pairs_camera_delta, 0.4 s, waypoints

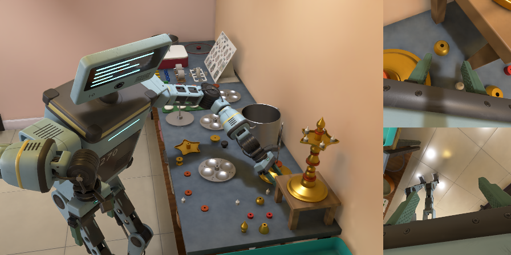R -266 273 1034, 0 84 54, -54 45 -71, 110. L 391 236 1687, 62 78 4, -54 47 -70, 55. Base. Camera 1169, 0 -84 -54

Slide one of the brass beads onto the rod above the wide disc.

R: position x=+0 y=+0 z=+0 | L: position x=+19 y=+7 z=+0 rotation rx=+0.0 ry=+0.0 rz=-0.1 | base forward=+0 left=+0 turn_left=+0.0
